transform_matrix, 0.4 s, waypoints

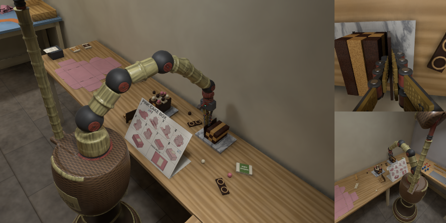R 686 -357 109, 0 -19 -98, 23 95 -18, 5. Base. Camera -511 -721 1222, 66 38 -65, 54 -84 7
matrix: -0.972 0.235 0.004 0.686 0.230 0.954 -0.191 -0.357 -0.049 -0.184 -0.982 0.109; gripper: 0.005
base: 0.000 0.000 0.000

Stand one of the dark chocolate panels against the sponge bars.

matrix: -0.971 0.233 -0.045 0.688 0.237 0.955 -0.176 -0.359 0.002 -0.182 -0.983 0.106; gripper: 0.000
